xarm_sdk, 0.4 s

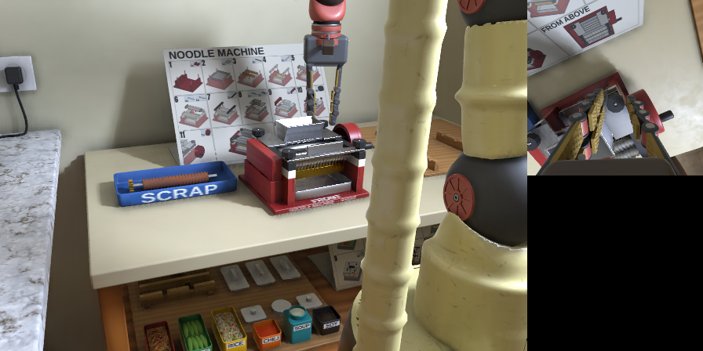R 615 -46 135, -1 0 -100, -33 -94 1, 34. Camera -359 430 432, 87 -30 -38, -32 -95 0
arm.set_servo_cartesian([615.4, -45.7, 134.8, 179.7, 0.4, -19.3])
arm.set_gripper_position(218)

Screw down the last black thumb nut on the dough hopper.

arm.set_servo_cartesian([615.2, -46.1, 134.2, 179.7, 0.6, -12.0])
arm.set_gripper_position(135)
